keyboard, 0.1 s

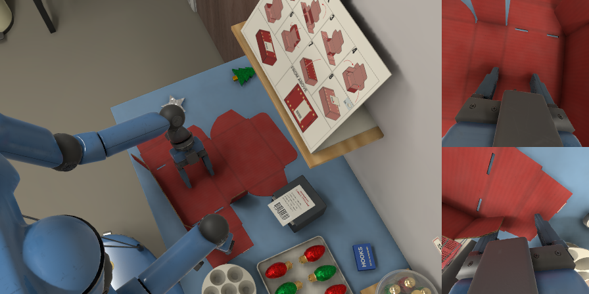R -70 1455 374, -5 100 8, 94 8 -33, 80. L -117 1459 585, 30 82 -50, -86 0 -51, 69. Base. Camera 1479, -3 90 43, 100 3 0

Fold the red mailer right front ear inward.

R> a1 r3 w9 k1 e5 l1
